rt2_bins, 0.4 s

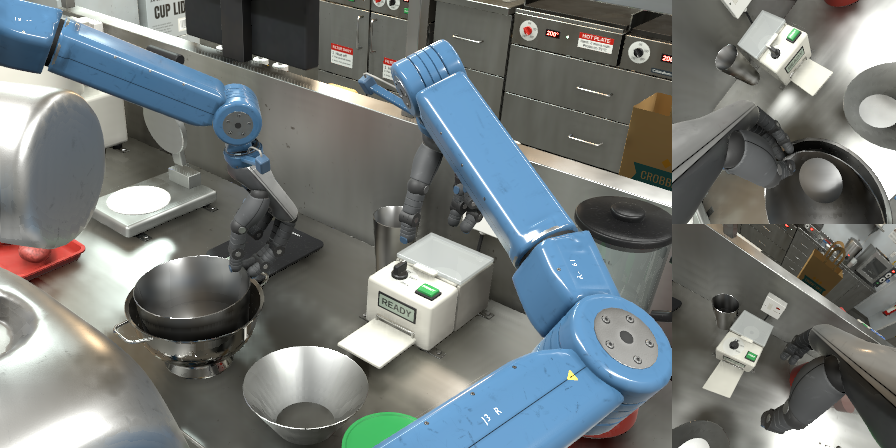R 802 41 317, -16 6 -99, 98 -12 -17, 105, tips 22 3 177, 34 128 178, 9 130 178, -14 57 94, -30 55 84. L 677 351 169, -44 13 -89, -86 21 46, 10, tips 21 -51 176, 32 -83 177, 7 -82 177, -14 -60 81, -32 -59 74. Camera -124 -545 906, 67 57 -48, 66 -75 2

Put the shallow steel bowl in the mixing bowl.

0 107 131 90 136 157 109 118 128 139 128 128 117 128 128 117 128 128 128 128 128 128 128 115 163 162 128 117 151 185 128 139 129 129 116 128 129 116 128 128 131 135 129 130 135
